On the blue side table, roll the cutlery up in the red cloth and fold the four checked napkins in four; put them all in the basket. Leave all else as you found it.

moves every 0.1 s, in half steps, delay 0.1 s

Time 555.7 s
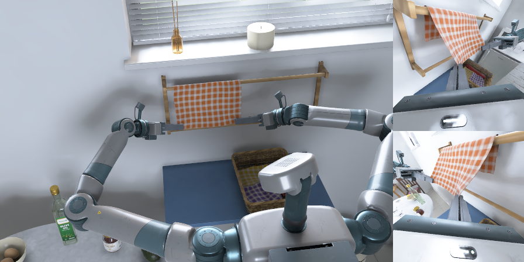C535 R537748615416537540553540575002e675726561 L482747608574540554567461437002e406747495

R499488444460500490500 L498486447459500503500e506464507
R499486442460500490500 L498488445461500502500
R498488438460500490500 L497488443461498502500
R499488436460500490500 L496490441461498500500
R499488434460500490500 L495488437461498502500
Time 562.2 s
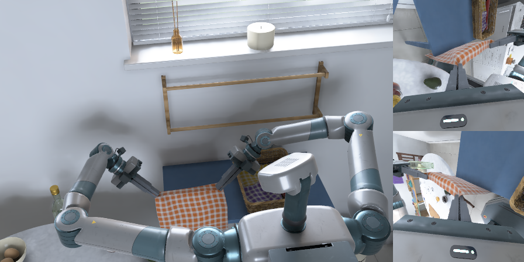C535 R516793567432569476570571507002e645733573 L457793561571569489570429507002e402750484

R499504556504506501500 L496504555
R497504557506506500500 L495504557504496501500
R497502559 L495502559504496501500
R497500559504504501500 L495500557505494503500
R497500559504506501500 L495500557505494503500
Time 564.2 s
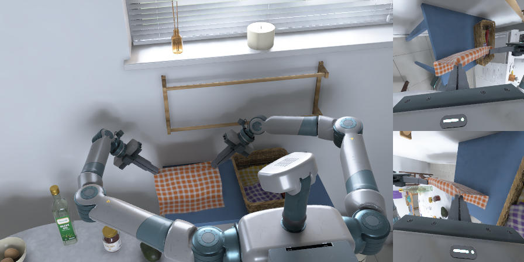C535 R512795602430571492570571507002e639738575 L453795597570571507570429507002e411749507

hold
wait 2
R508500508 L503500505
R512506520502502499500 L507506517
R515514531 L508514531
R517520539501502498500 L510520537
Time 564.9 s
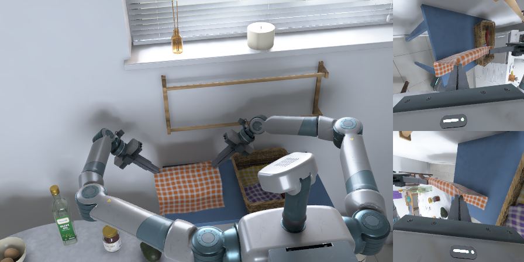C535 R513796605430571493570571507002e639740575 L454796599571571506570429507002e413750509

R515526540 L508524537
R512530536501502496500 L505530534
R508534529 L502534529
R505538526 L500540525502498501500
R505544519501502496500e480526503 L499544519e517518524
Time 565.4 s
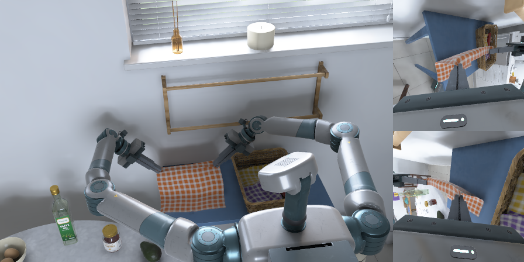C535 R514803612431572493572570507002e636746576 L455803607571570506570429507002e417753517

R504544515e480522503 L497546513e515518523
R505542505501500496500 L499542502498500501500
R507536494499498496500 L499536490496502501500
R507530479497498497500 L501530475496502501500
R508526467495496497500 L502526460496504501500
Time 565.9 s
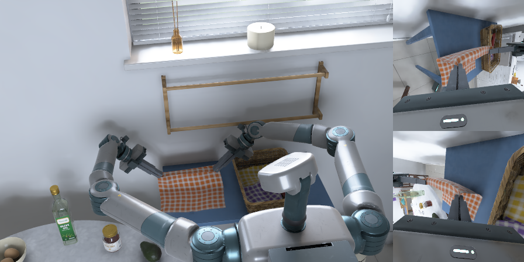C535 R515812613432573492573568507002e634750576 L455812608571570505570429507002e419756519

R508522454 L502524448496504501500
R509522450495496497500 L505522441496504501500
R511522449495496497500 L505522441494504500500
R512524451495496497500e508506500 L506524445494504500500
R510526454495496497500 L505526449494506500500
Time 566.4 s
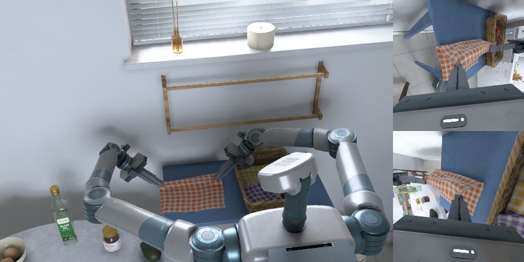C535 R515817605433574488573567507002e636752576 L456817598571570502570429507002e415758513

R511528456495496497500 L503528451494506502500
R509528456493494498500 L504528453494506502500
R509528456 L502530454494506500500
R509530458494494500500 L504532455494506500500
R507532459494496500500 L503532456494506500500
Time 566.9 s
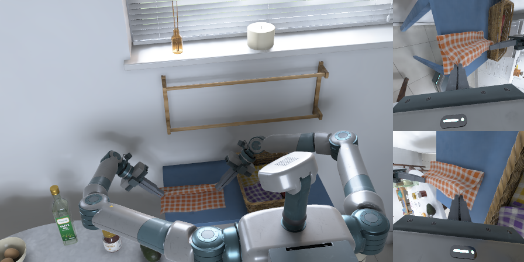C535 R516824595435574483574567507002e638755576 L457824588571570495570429507002e412761507

R508534461493494498500 L503532458494506500500
R509534462495496495500 L504532460494506500500e498508492
R508528469497496495500e494512500 L504528468
R506520478e494506500 L502520477
R505510486499498498500e492500502 L500510485498502501500
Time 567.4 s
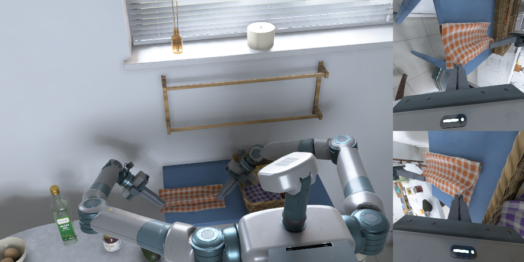C535 R517831589436574478575566507002e638759576 L458831582572569491570429507002e411762505

R504504493
hold
hold
hold
hold
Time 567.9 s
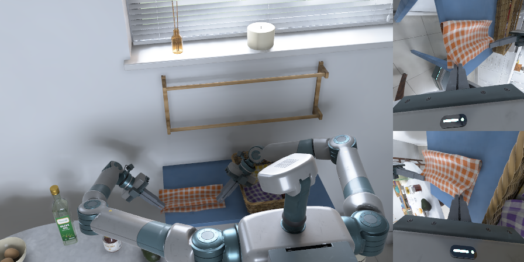C535 R517832588437574477575566507002e638759576 L458832581571569490570429507002e410764505

R505500495499500496500 L500500494
R506504490500500494500 L502504493499500502500
R506508484501500489500 L502508491
R507510479501500487500 L503510489
R505508482500500485500 L501508489
R507504486500498485510 L501506489501500502510
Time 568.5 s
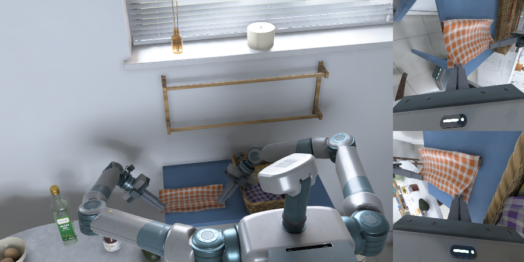C535 R517833585441577477578562507002e635756576 L458833580571570490570429507002e410764504

R508502490502498485508 L498502492501500502508
R509498494501500487505 L498500494501502502510
R509496495501500489500 L497496495
R512496497501500489506 L493496496500500500508
R516494498503500487500 L488494495
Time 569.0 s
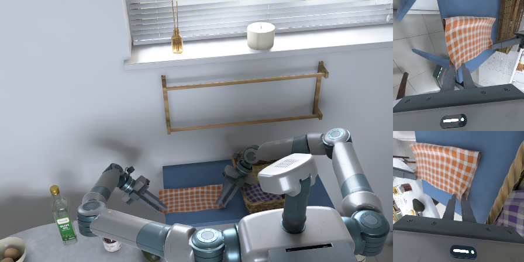C535 R519834584449583477584554508019e631751577 L457834579570570489571430507021e410764503

R520492499502500485500 L482494495e502496508
R524488498502500483500 L476494494
R529486498502500483500 L472492495500502500506
R531478498503500487500 L468490496501502498500
R530470496503500489503 L464486497505504497504
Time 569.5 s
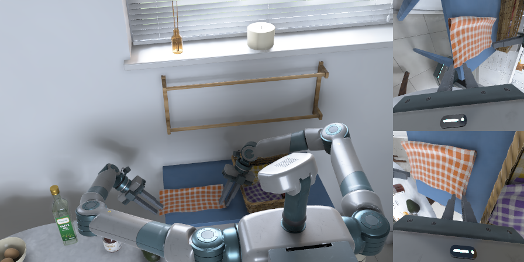C535 R522833584457588478589545508019e629745576 L453834578571570489571430507027e410763503

R532456496506502492500 L462480498507506494500
R534444495506502492500e516442491 L461476500509508494500
R536436496505502497500 L467478501506508492500
R541436497504502499500 L473482501506508492505
R546436500505502503500 L480490501504506493500
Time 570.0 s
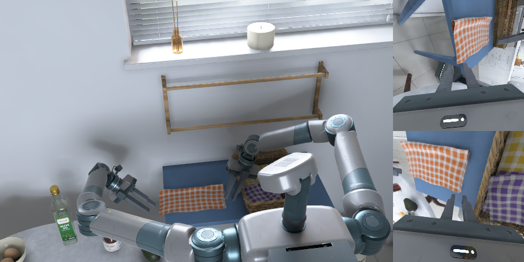C535 R530822583463591482592539509022e634733574 L444830579574567489567426500036e411764504

R552434500505502503500 L482492503504504493503
R558432501505502505500 L486492504504502493500
R560434500e565464480 L490492503504502493500
R552444500503502503500 L495494503503502495500
R539458500
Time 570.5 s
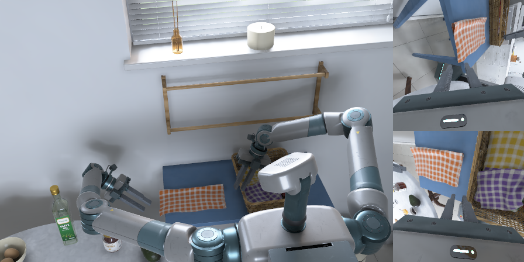C535 R541809584460591486591541509022e648724570 L441829580577563489563422496039e412765507

R525476500 L500498500499502498500
R512488499
L502498499
hold
hold
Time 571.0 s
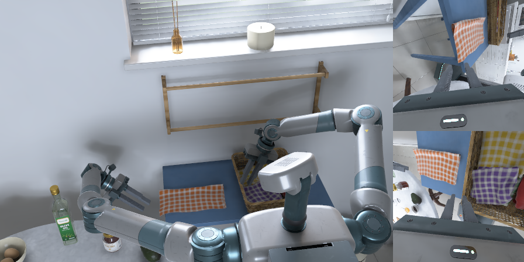C535 R545805584460591487591542509022e651723569 L440829580578562488562421496039e413766509

hold
R506496498502500501506 L505502505502500499500
R513496501 L510508514503500497503
R521492501 L517516524502500493500
R532492502502502499500 L521520532502500491500
R542488503504502499500 L523522533501500489500
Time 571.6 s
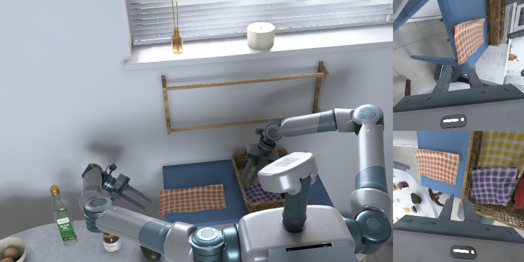C535 R546804584459590488590542509028e654722568 L442830583579560489560420495042e416769513

R551486503 L524522529501500489503
R561482504506502498500e546486479 L527522522503500489500
R568480505506502498500 L527520517503500489500
R576478506506502498500 L527520509
R580476505506502498500 L528516505500500494500
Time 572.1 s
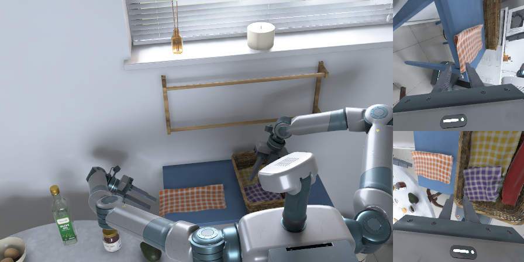C535 R558801585460591492591541509028e665719563 L446836589584553489553415494045e423775521

R586476506506502498500 L529516500501500498500
R588476505508502498500e568490461 L529514498
R591474507507502496500 L528512497
R593474506507504496500 L528512495e498502501
R593472508508504498500 L523510492
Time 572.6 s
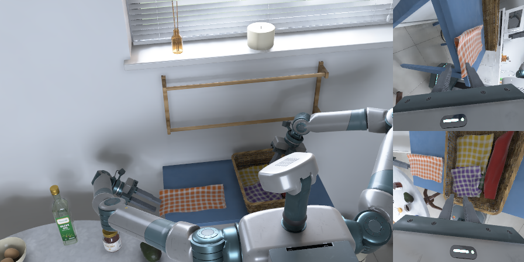C535 R576796587461592497592539509028e680717555 L452839589585552490551414493045e422777519

R596474509508504498500 L519506493500500500492
R596476509508502498500 L513498494
R593476508507502496500e562506452 L511490495500500500488
R589476507507502496500e557502451 L509486495
R585476506507502496500e552502453 L510484497500500500490
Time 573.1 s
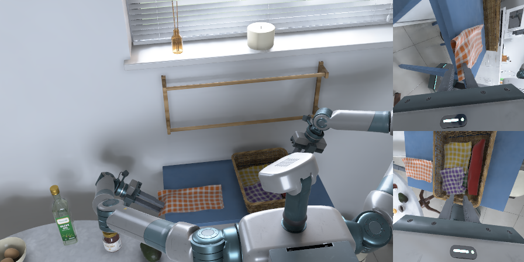C535 R593792589462592503592538509028e693719546 L455840588585552489551414493027e421777518

R580478505508502498500e550508453 L508484498
R576478504508502498500 L510484497500500500492
R568482505506502498500 L508486498
R559482505506502498500 L510486497500500500492
R551486505 L508488498
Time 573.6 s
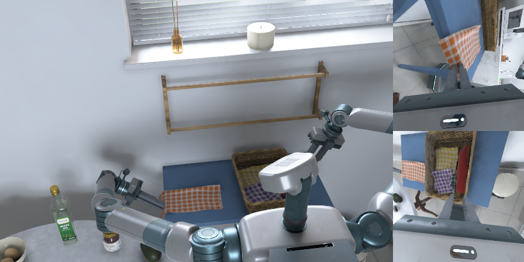C535 R611787591464593508593536510028e705721534 L457837588585552489551414493000e420775517

R542488503504502499500 L508488498
R532490502
R521492501 L503494497
R512494499
R506498498
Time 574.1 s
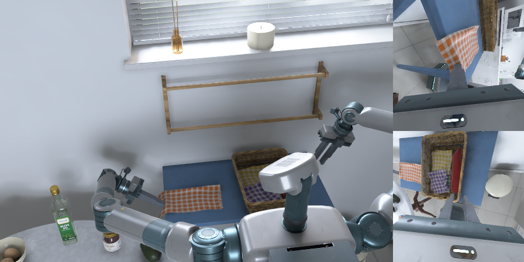C535 R619785592464593511593535510028e709722530 L458836588585552489551414493000e419774516

hold
hold
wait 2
L499498498
hold
hold
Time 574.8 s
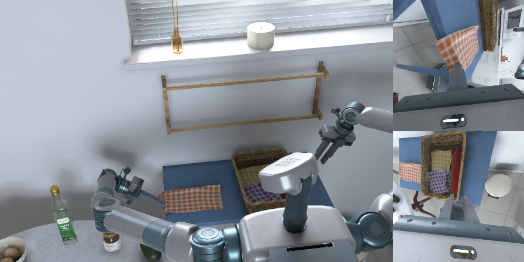C535 R619785592464593511593535510028e709723530 L457836588585552489551414493000e419774516

hold
hold
hold
hold
hold
R481502499501494498503 L495494497
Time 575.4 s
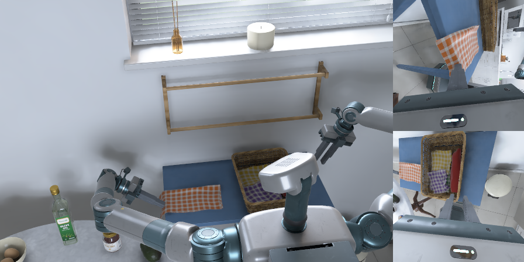C535 R619785592464593511593535510028e709723530 L457836588585552489551414493000e419774516

R459506501503484495506e464480537 L487488499
R428510503504472493500 L477482500
R408514504506466490505 L472480503500500500510
R395518503506460490500 L471482502500500500506
R393520504506458490504e404482582 L475484500500500500509
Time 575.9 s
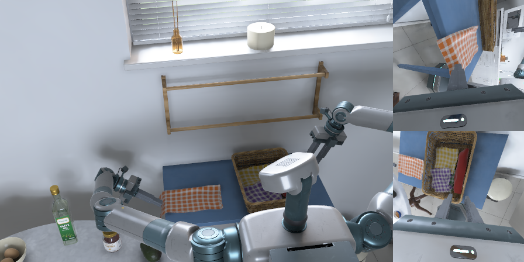C535 R607787592467594507592530525039e698718541 L454834588585551489551414493000e420773518

R393522504506458490500e399486579 L481488499
R395522503506458490504e396488574 L485492500501500502514
R395524503506458490500e393494570 L487496499
R397524503506458492504e391496565 L487498497500500500506
R397524503506460492500e390504561 L487498497
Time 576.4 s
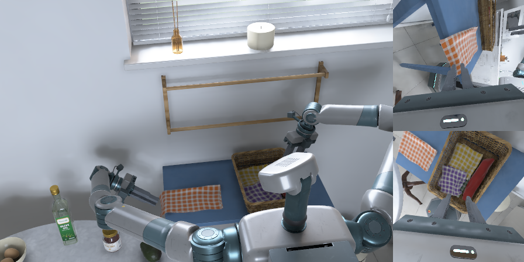C535 R585792594473596501582522553051e676715556 L449832589585552489552415493020e421773519

R398526505506460492500e387508557 L489500497500500500506
R396526505506458492500 L489500499
R396528505506458492505 L491500498500500500506
R394530506506458492500 L491500498
R394532506508458492500e371522537 L493502498500500500506
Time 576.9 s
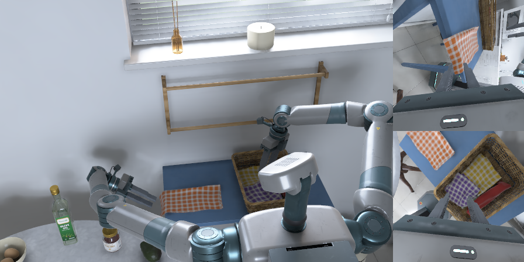C535 R564797595479598498565515574056e657717566 L447833589585552489551414493032e422774521

R396534505508458490500e370524531 L495502497
R396532505508458492505e370526525 L495504497501500502506
R400534504506460492500e373534520 L497506497
R404536505506460492500e377536513 L499508496
R410538504506460492500e380540508 L501506498
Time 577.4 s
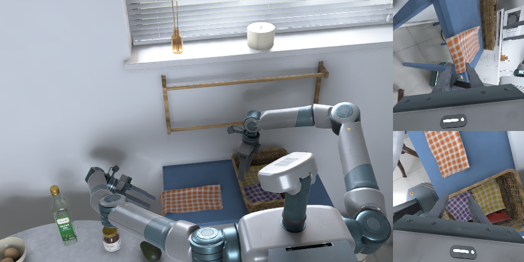C535 R540805597488599497538508592061e625723573 L445834589585552489552415493044e424775522

R416538502506458492503e385540502 L501504498
R421540501506462492500
R428542501506466492500 L505498497500502500503
R430546502507472494500
R434550501505474495500 L505496497
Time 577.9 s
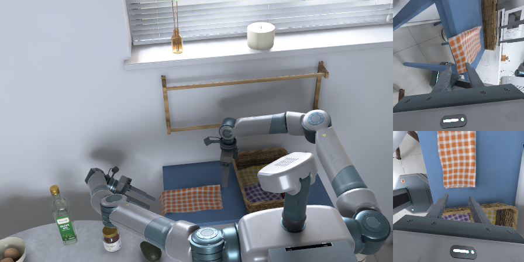C535 R522814598495600498511503599064e603731572 L444835589585552489552415493047e425775523

R440552500505476497500
R446554498505478497500
R458550499503480497500e436542484
R473546499503482497500
R485542498
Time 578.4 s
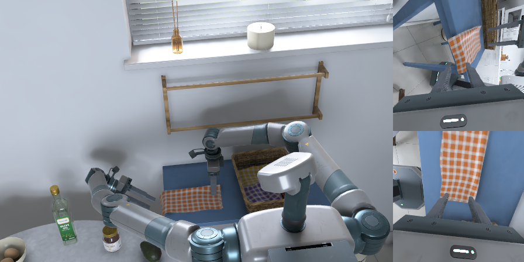C535 R511825598499600499496500600064e591739570 L444835589585552489551415493047e425775523

R491540498
R495538497
R497536497
R499528498
R501518498
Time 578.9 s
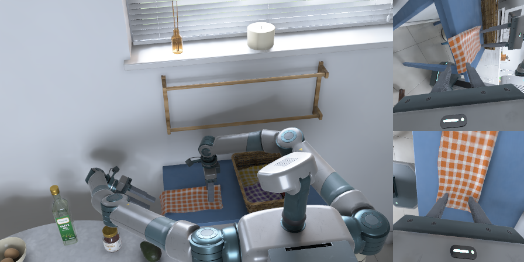C535 R508834598500600500491500600064e586746569 L444835589585552489551415493047e425775523

R502508499
hold
hold
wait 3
L505496495
hold
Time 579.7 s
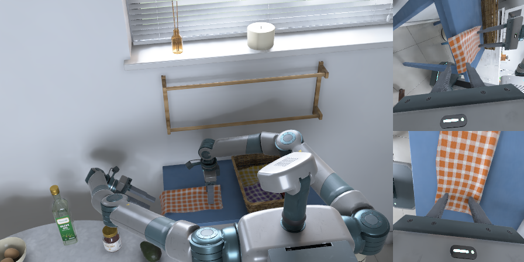C535 R508836598500600500491500600064e586747569 L445835589585552489551415493047e425775523

L505496495
hold
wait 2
R503502497
R503504497499498498500
R503506497
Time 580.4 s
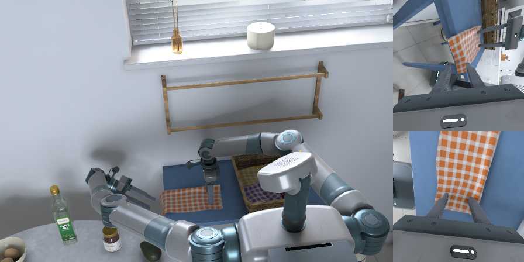C535 R508836598500600500491500600064e586747569 L445835589585552489551415493047e424775523

hold
R501502498
R503504497
R506502498
R510502497
R512502499
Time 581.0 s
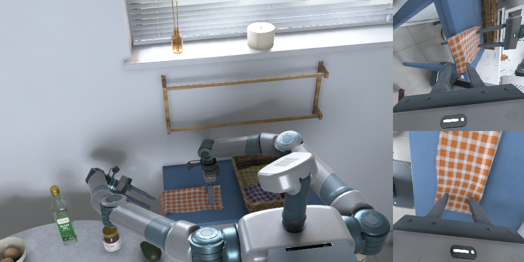C535 R508837598500600500490500599064e586748569 L445835589585552489551415493047e424775523

R514502498
R515502500
R515502500
R515502500
R514502498
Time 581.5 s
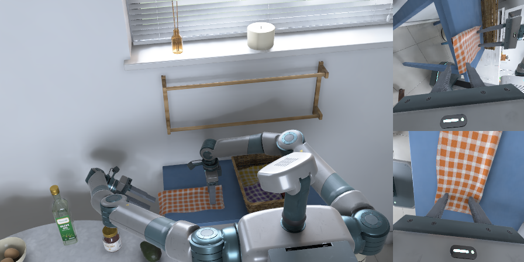C535 R510837598500600500490500599064e588747570 L445835589585552489551415493047e424775523

R514502498
R514502498
hold
R508502500
hold
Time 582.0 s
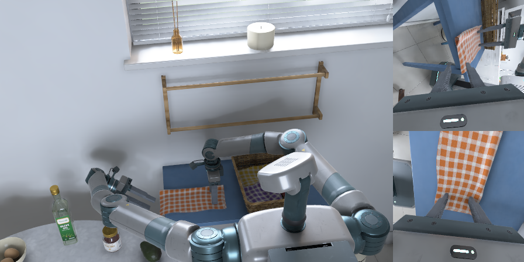C535 R512837598500600500490500599064e590747570 L445835589585552489551415493047e424775523

hold
L514502498
L527508499499498498500
L541514497
L546516496500498500495
L546512494
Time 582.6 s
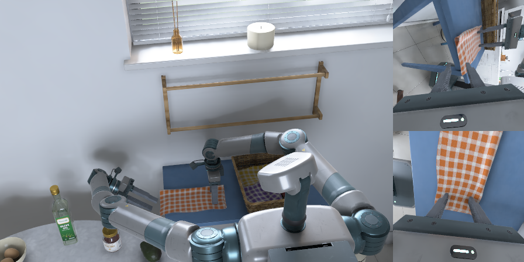C535 R512837598500600500490500599064e590747570 L449837589585551489551414494046e423776520

L544508494500500500494
L540502495
L536498494500500500490
L526492495
L515490496502500499491
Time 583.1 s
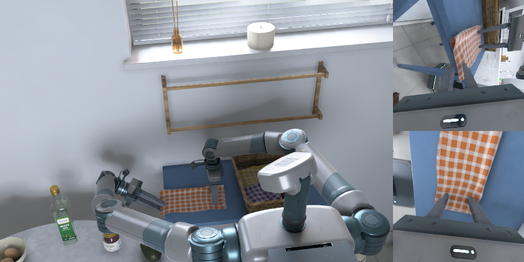C535 R512837598500600500490500599064e590747570 L457839588585551489551414494026e420776516

L508486498
L501486498500500500492
L501486498
L504484499500500500495
L504486499500500500491
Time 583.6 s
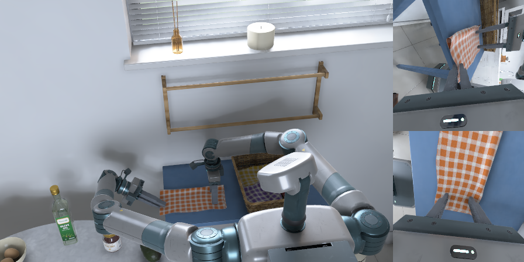C535 R512837598500600500490500599064e590747570 L458837588585552489551414494004e419775516

L502492499
hold
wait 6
L502498499
L500498500
hold
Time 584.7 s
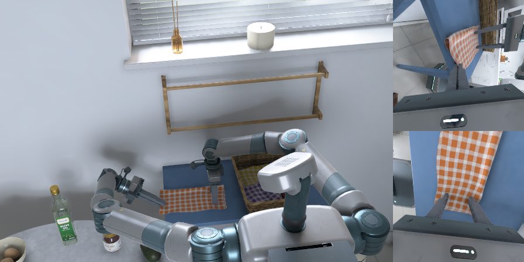C535 R512837598500600500490500599064e590747570 L458836588585551489551414494002e419775516

hold
hold
R504490499
R504478499
R506458498501502502500
R508442498501504502496
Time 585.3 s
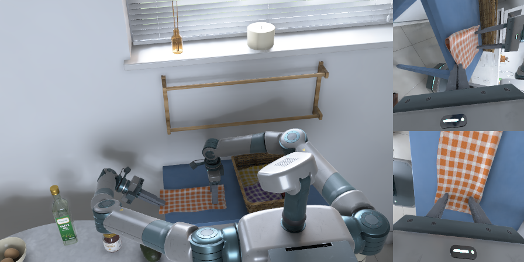C535 R512836599500600500490500599064e590746570 L458836588585551489551414494002e419775516

R518424497499514504500 L503492497501500502500
R532414496496526507494e546448508 L503486497502500506500
R555404496494536510500e572434512 L506476498501502510500
R571402493494542510497 L508466498500502516500
R583410494492542510500 L514458498498504523500
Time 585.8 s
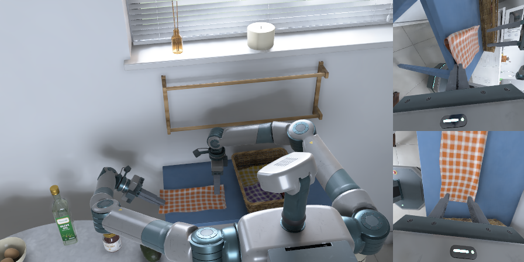C535 R517821598497600499502501600057e599736572 L458834588584553489553415493002e418774515

R589422492492542510497 L518452499497504528500
R594436493492542510500 L525450500498506530500
R595442493492542510497e615464498 L527448501498508532500e499444513
R602448493492544510500e618470493 L533446499499510535500
R606452494492544510500e622470486 L535444501498510540500
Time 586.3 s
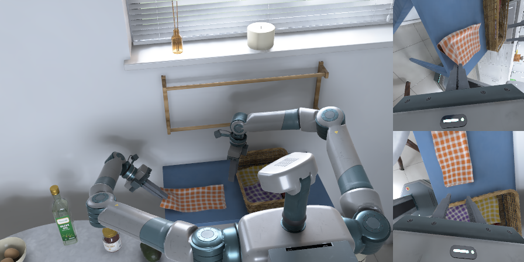C535 R535805597488599497532507594048e623725573 L461825589572568485568427492002e416764514

R612458493492544510500e625478481 L540444502499510542500
R616460492492542510495e628482474 L542448501499510542500
R618464491492542510500e628486468 L540454502499508542500
R618466491492542510497e626490462 L540462502501508543500
R618470493492544510500e623496456 L538468502501506543500
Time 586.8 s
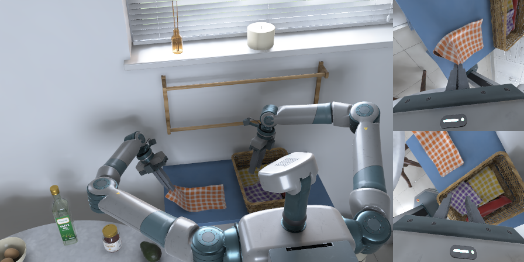C535 R560796596478598498562515577040e657718566 L470814589545587480587452487002e420748520

R616472493492544510500e621500451 L535472501501504543500
R616476492492542510500e616504446 L534476501501502543500
R614478492492538510496e610506441 L534478501501502543500
R614480492494536508500 L534480501502504545500
R612480493494536508497 L535484499502504545500
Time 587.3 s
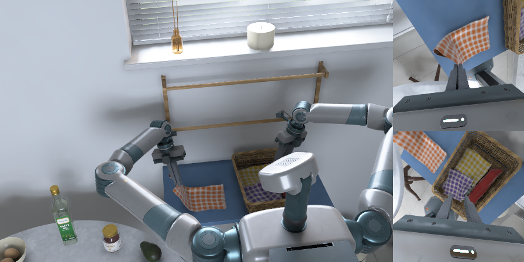C535 R584791595470596501581525554036e682718554 L477809590515597481597482484002e428738529

R614480492494536508500 L537488500502502545500
R614482492494534508500 L537492500501502543500
R614482492494534508500e588522427 L542498501501500543500
R614486492494534508496e581520424 L542500503501498543500
R612488493496536507500 L546506502502498545500
